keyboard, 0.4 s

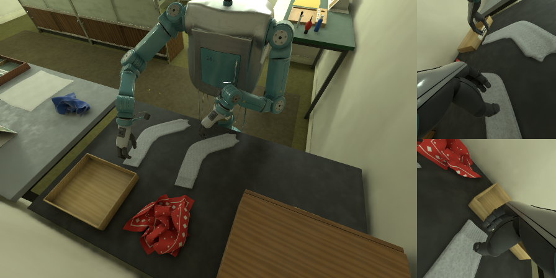R -359 721 469, -1 100 -1, -27 -1 -96, 40, tips 15 19 125, 21 74 125, 4 75 125. L 0 709 569, 0 100 0, 83 0 56, 40, tips 15 -19 124, 21 -74 125, 4 -74 125. Base. Camera 781, 0 80 60, 100 0 0

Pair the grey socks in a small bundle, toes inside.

R> f6 L> a72 f12 w53 e8 x1
